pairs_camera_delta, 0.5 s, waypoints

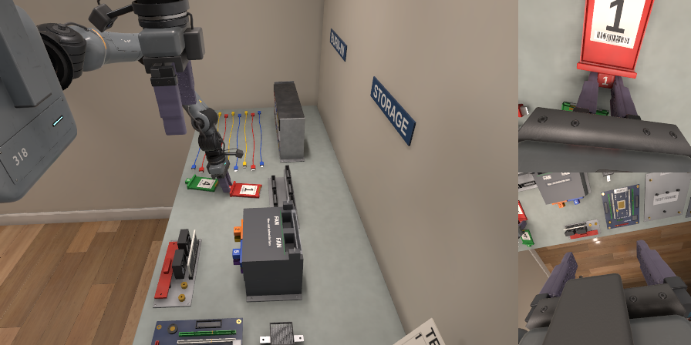R -118 -95 504, 4 82 58, 2 58 -82, 94. L -124 56 1294, 24 81 53, -15 57 -81, 23. Base. Camera 806, -4 -82 -58

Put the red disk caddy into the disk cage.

R: position x=+0 y=+0 z=+0 | L: position x=-67 y=-21 z=-176 rotation rx=+0.1 ry=-4.1 rz=-3.0 grip=-9 | base forward=+0 left=+0 turn_left=+0.0
